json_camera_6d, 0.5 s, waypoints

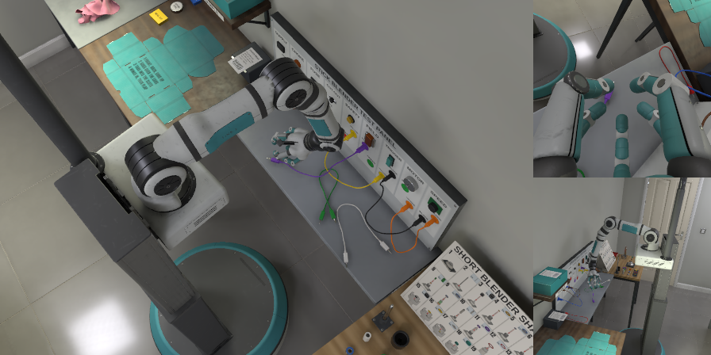R 52 -103 1799, -58 7 81, 62 -60 50, 44, tips 0 -30 147, 28 -10 147, 17 23 146, -18 25 147, -29 -10 147. Base. Camera 1692, -7 -45 -89
{"arm": {"position": [0.052, -0.103, 1.799], "rotation": [-0.526, -0.794, -0.305, 0.622, -0.604, 0.498], "gripper": 0.044, "thumb": [0.000, -0.030, 0.147], "index": [0.028, -0.010, 0.147], "middle": [0.017, 0.023, 0.146], "ring": [-0.018, 0.025, 0.147], "little": [-0.029, -0.010, 0.147]}, "base": [0.000, 0.000, 0.000]}

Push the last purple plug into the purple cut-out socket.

{"arm": {"position": [0.047, -0.077, 1.865], "rotation": [-0.587, -0.752, -0.301, 0.558, -0.645, 0.523], "gripper": 0.044, "thumb": [0.000, -0.030, 0.146], "index": [0.029, -0.010, 0.147], "middle": [0.017, 0.024, 0.147], "ring": [-0.018, 0.024, 0.147], "little": [-0.029, -0.010, 0.147]}, "base": [0.000, 0.000, 0.000]}
